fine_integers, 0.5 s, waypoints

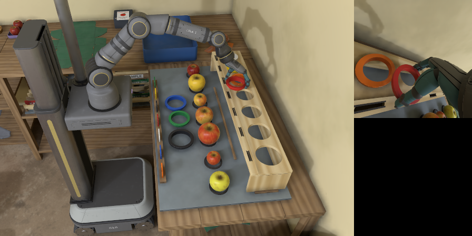R 646 -38 167, 2 -1 -100, 81 -59 2, 81, tips 13 -12 102, 18 87 105, 4 85 106. Base. Camera 281 -1105 1028, 7 71 -70, 100 -10 0
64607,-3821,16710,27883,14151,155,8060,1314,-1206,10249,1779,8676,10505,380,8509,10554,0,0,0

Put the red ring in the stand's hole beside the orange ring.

68408,-7545,14756,28222,13311,251,7035,1277,-396,10432,1748,7866,10692,417,7893,10595,17,12,-4
